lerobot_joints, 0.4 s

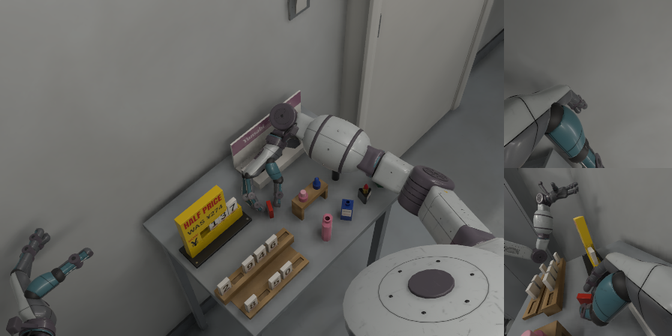R joints 78 30 -44 67 110 -97 -23, 709 -123 37, -73 27 -63, 35 94 -1, 26, tips 21 35 153, 30 82 155, 6 82 154. L joints 54 23 29 115 66 -80 75, 721 392 374, 44 -90 0, -88 -43 22, 119, tips 21 13 152, 30 -130 154, 6 -130 154. Torso joints 444. Camera 3 323 1346, 51 -30 -80, -59 -80 -8
{"right_j1.pos": 77.7, "right_j2.pos": 29.9, "right_j3.pos": -43.6, "right_j4.pos": 67.1, "right_j5.pos": 109.9, "right_j6.pos": -96.7, "right_j7.pos": -22.7, "right_grip.pos": 22, "right_thumb_x.pos": 21.4, "right_thumb_y.pos": 35.1, "right_thumb_z.pos": 152.8, "right_index_x.pos": 29.6, "right_index_y.pos": 81.6, "right_index_z.pos": 154.7, "right_middle_x.pos": 5.5, "right_middle_y.pos": 81.7, "right_middle_z.pos": 154.1, "left_j1.pos": 53.8, "left_j2.pos": 23.5, "left_j3.pos": 28.8, "left_j4.pos": 115.2, "left_j5.pos": 65.7, "left_j6.pos": -80.2, "left_j7.pos": 75.4, "left_grip.pos": 100, "left_thumb_x.pos": 21.4, "left_thumb_y.pos": 13.5, "left_thumb_z.pos": 151.9, "left_index_x.pos": 29.9, "left_index_y.pos": -129.6, "left_index_z.pos": 153.6, "left_middle_x.pos": 5.8, "left_middle_y.pos": -130.1, "left_middle_z.pos": 154.5, "t1.pos": 444.4}

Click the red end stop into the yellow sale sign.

{"right_j1.pos": 77.5, "right_j2.pos": 30.1, "right_j3.pos": -43.6, "right_j4.pos": 67.6, "right_j5.pos": 110.0, "right_j6.pos": -96.6, "right_j7.pos": -22.5, "right_grip.pos": 14, "right_thumb_x.pos": 21.5, "right_thumb_y.pos": 38.8, "right_thumb_z.pos": 153.3, "right_index_x.pos": 29.6, "right_index_y.pos": 73.6, "right_index_z.pos": 154.8, "right_middle_x.pos": 5.5, "right_middle_y.pos": 76.2, "right_middle_z.pos": 155.1, "left_j1.pos": 53.8, "left_j2.pos": 23.5, "left_j3.pos": 28.8, "left_j4.pos": 115.2, "left_j5.pos": 65.7, "left_j6.pos": -80.2, "left_j7.pos": 75.4, "left_grip.pos": 100, "left_thumb_x.pos": 21.3, "left_thumb_y.pos": 13.5, "left_thumb_z.pos": 151.9, "left_index_x.pos": 29.9, "left_index_y.pos": -129.6, "left_index_z.pos": 153.6, "left_middle_x.pos": 5.8, "left_middle_y.pos": -130.1, "left_middle_z.pos": 154.5, "t1.pos": 444.4}
